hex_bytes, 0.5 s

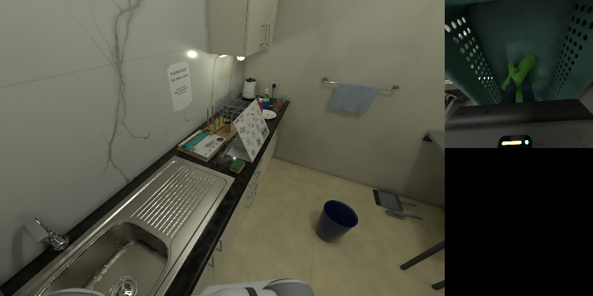R -689 701 58, -33 93 17, -46 0 -89, 11. Base. Camera 1634, 0 60 80, 100 0 0

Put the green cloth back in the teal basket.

8417FD8A77FA7FE7EE8C0800800800
